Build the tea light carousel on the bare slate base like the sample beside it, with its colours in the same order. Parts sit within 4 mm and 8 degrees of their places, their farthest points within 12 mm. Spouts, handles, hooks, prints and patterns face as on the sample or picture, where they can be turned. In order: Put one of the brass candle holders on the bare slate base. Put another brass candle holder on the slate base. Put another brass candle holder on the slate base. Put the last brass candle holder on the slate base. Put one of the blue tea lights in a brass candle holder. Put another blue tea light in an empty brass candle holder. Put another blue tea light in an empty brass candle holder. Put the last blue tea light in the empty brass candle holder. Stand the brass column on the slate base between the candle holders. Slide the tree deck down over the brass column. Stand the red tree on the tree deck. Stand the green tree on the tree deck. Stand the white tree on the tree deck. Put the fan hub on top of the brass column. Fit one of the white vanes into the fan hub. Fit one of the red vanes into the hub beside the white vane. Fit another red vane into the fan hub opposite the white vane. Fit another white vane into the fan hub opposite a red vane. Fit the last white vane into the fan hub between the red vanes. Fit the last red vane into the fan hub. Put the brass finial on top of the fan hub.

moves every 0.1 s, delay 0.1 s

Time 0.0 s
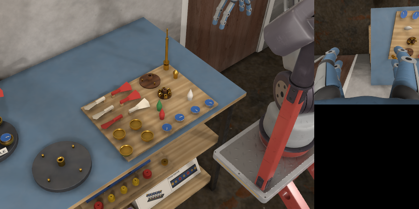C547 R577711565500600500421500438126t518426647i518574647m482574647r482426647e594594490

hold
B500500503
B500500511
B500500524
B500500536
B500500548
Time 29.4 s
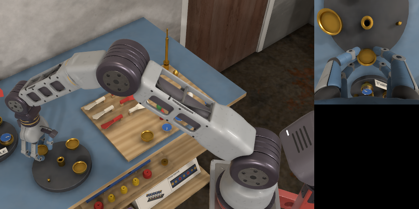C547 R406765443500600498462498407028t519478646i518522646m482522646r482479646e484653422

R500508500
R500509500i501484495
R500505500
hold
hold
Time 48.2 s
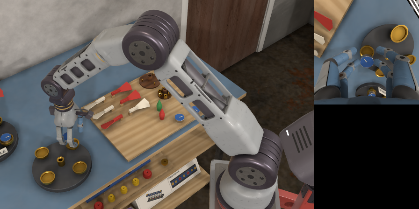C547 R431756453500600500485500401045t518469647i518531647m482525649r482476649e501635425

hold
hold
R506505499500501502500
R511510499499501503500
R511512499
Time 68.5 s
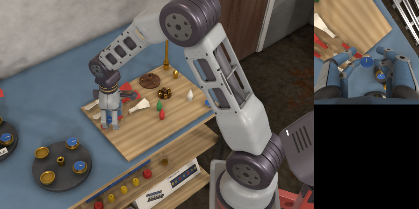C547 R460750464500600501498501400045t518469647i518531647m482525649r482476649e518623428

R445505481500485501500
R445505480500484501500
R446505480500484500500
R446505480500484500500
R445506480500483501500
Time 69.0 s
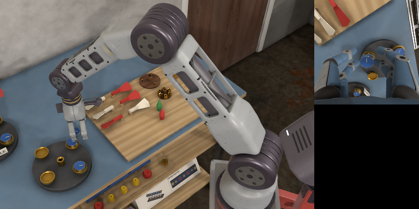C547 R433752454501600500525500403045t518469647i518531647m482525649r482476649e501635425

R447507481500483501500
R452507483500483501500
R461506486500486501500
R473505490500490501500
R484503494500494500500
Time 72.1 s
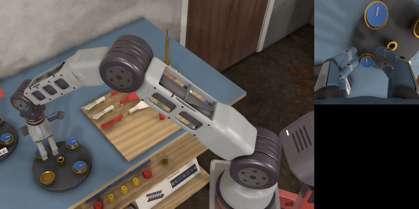C547 R409763445499600500554501416045t518469647i518531647m482531648r482468648e487650423

Rm500501499
hold
Rr500500499
R500496500r500501499
R500488500
R509482504500503500500
R525481510500509499500
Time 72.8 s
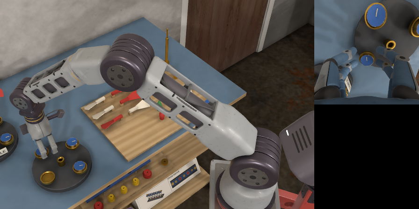C547 R410759446499600500553501415045t518469647i518531647m482531647r482469647e489647422

R540483516500514499500
R548486519500517500500
R552490520500517500500
R554493520499516500500
R553496520499515499500
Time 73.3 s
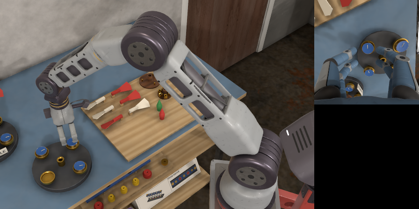C547 R434753455499600500528500404045t518469647i518531647m482531647r482469647e504633426

R553497521500514499500
R553499521500514499500
R554499521500514500500
R553499521500513500500
R553499521500513499500
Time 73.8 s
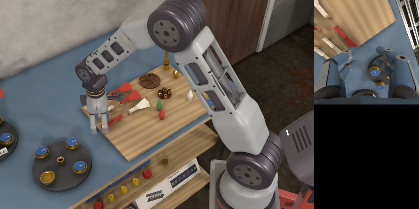C547 R461752466499600500504500400045t518469647i518531647m482531647r482469647e519623430

R553500521500514499500
R553499520500514499500
R553499520501513499500
R553499521501513500500
R553500521500514500500
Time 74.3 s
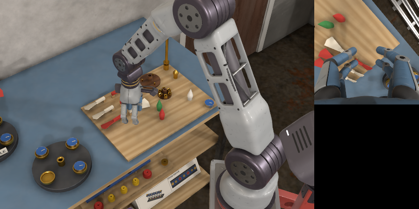C547 R488752477499600500480500402045t518469647i518531647m482531647r482469647e533618434

R553499521500514499500
R553500520500513499500
R553499520500513499500
R553500521500514500500
R553500521500514499500
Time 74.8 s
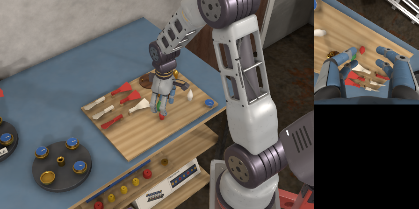C547 R515751488499600500457499410045t518469647i518531647m482531647r482469647e546615437

R553501521500514499500
R553502521500514499500
R553504521501515500500
R552508520501515499500
R549512519500515499500
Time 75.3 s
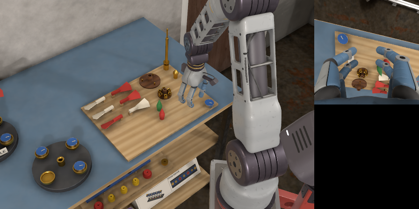C547 R542753499499600500435500424045t518469647i518531647m482531647r482469647e558615443

R544516518500515499500
R535516514500513500500
R525513509500510499500
R514507506501506499500
R506503503
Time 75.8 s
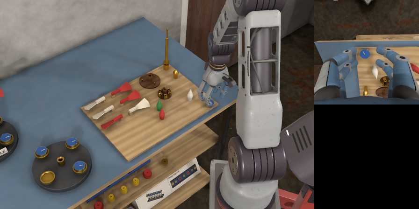C547 R558760505500600500421500438045t518469647i518531647m482531647r482469647e565619452

hold
hold
hold
R499506499
R499513499
R499519499
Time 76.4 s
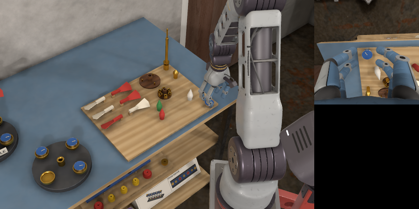C547 R558762505500600500421500438045t518469647i518531647m482531647r482469647e564620454

R499521499
R500519500
R500515500
hold
R500503500
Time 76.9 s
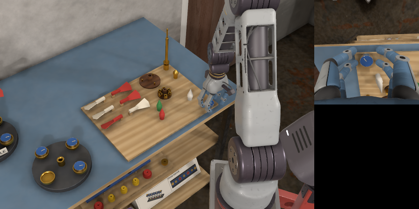C547 R558770505500600500421500438045t518469647i518531647m482531647r482469647e564625460

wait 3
Rm500498501r500502501
hold
Rm500498501r500502501
Rm500498501r500502501
Rm500498501r500502501
Rm500498501r500502501
Rm500497501r500503501
Rm500497500r500503500
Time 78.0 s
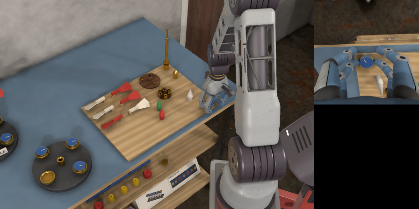C547 R558771505500600500421500438045t518469647i518531647m482528649r482473649e564625460

Rm500496500r500504500
Rm500496500r500504500
Rm500496500r500504500
Rm500495499r500505499
hold
R499496500
R498488499499499500500
R490479494499498500500
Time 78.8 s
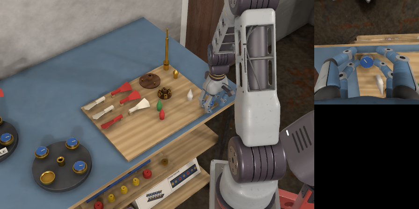C547 R558770505500600500421500438045t518469647i518531647m482525649r482476649e564623458

R478473487500495500500
R466472480500493500500
R459474475500491501500
R454480472500491501500
R452486470500491500500
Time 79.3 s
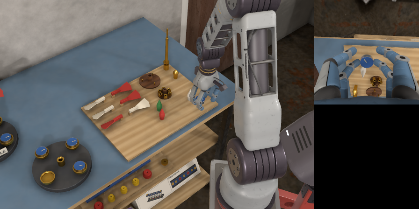C547 R544757496500600500429500430045t518469647i518531647m482525649r482476649e557615443

R450492470499492500500
R450495469499492500500
R450498469500493501500
R450499470500493501500
R450500470499493501500
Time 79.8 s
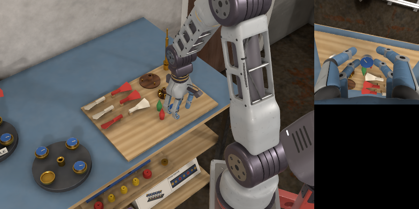C547 R518753480500600500439500421045t518469647i518531647m482525649r482476649e547613433

R449500470499492501500
R449500470500492501500
R450500470500493501500
R450500469499493500500
R450500470499493500500
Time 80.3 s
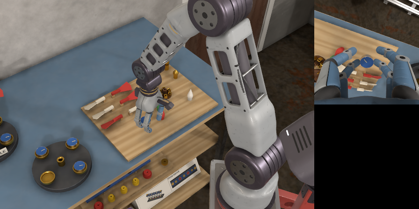C547 R493753464500600500450500414045t518469647i518531647m482525649r482476649e534615427

R449500470500493501500
R450500470500493501500
R450499469500492501500
R449500470499492500500
R449500469499493500500
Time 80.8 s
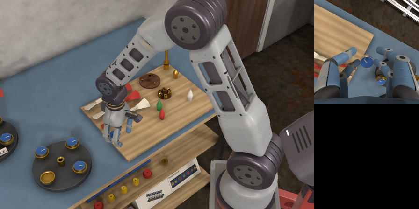C547 R467753448500600500461500408045t518469647i518531647m482525649r482476649e521619421

R449500470500493501500
R450500469500493501500
R450501470500492501500
R449502470499492501500
R450501470499491501500
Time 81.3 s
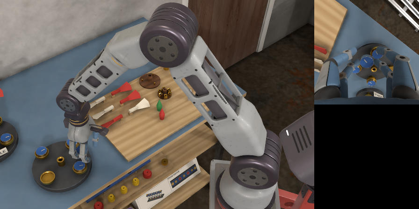C547 R441753433500600500474500403045t518469647i518531647m482525649r482476649e507627414

R452504471500491500500
R455505472500491500500
R462506477500492500500
R473505484500494501500
R485503491
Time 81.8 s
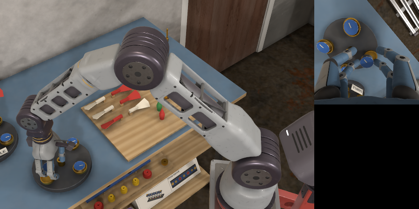C547 R419755419501600500489500401045t518469647i518531647m482525649r482476649e494637408

R494501497
hold
hold
hold
R505504500
R509508501500499500500
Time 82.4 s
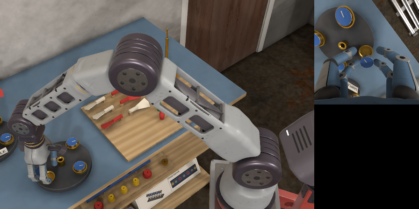C547 R417756417500600500490500400045t518469647i518531647m482525649r482476649e494638408

R509511501
R507512501
R504511500
R502508500
R500507500
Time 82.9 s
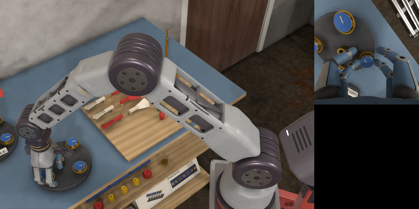C547 R420761418500600500491500400045t518469647i518531647m482525649r482476649e493638408

R500506500
R500504500
hold
hold
Rm500504500r500496500
